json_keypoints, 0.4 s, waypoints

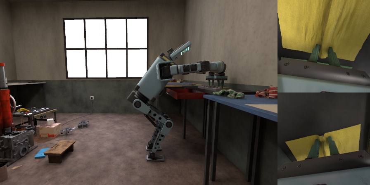R 678 -101 814, -1 0 -100, -100 5 1, 27. L 685 109 814, 0 -1 -100, -100 3 0, 26. Base. Camera -152 -1572 921, -2 99 -11, 100 2 0
{"right": {"points": [678.9, -100.3, 933.5, 701.5, -101.7, 813.4, 654.9, -99.5, 813.6]}, "left": {"points": [685.3, 110.2, 933.5, 662.0, 109.5, 813.5, 708.3, 108.0, 813.5]}, "base": [0.0, 0.0, 0.000]}

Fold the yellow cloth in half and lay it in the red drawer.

{"right": {"points": [679.4, -100.3, 929.5, 697.4, -101.4, 809.4, 660.1, -99.7, 809.6]}, "left": {"points": [686.2, 110.1, 928.5, 665.0, 109.4, 808.6, 705.7, 108.1, 808.4]}, "base": [-0.2, -0.1, 0.000]}
